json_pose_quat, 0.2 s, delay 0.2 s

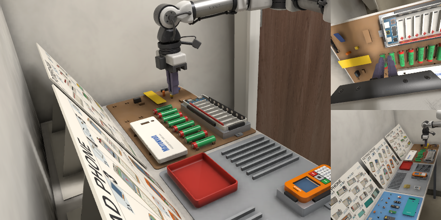R 662 -290 76, 1 0 -100, -44 90 -1, 11. Base. Camera 670 556 405, 3 -90 -43, -99 2 -10
{"arm": {"position": [0.662, -0.290, 0.076], "rotation": [0.002, -0.227, 0.974, -0.003], "gripper": 0.011}, "base": [0.000, 0.000, 0.000]}

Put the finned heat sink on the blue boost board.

{"arm": {"position": [0.607, -0.275, 0.071], "rotation": [-0.001, -0.208, 0.978, 0.001], "gripper": 0.000}}
